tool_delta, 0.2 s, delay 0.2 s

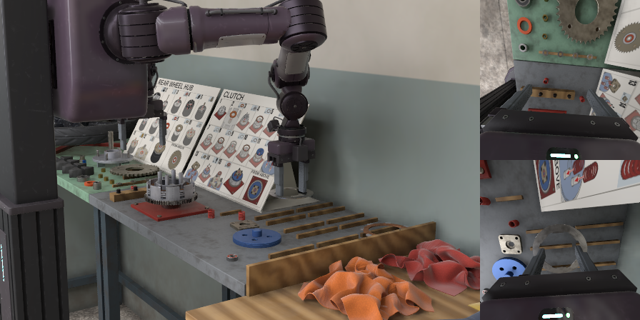R 124 433 1676, 0 100 0, 84 0 54, 59. L -274 374 1970, 0 100 0, 84 0 55, 110. Base. Camera 508, 0 21 98, 100 0 0

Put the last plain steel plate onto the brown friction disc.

R570435478500500499506 L500500500500500500500 B500500500
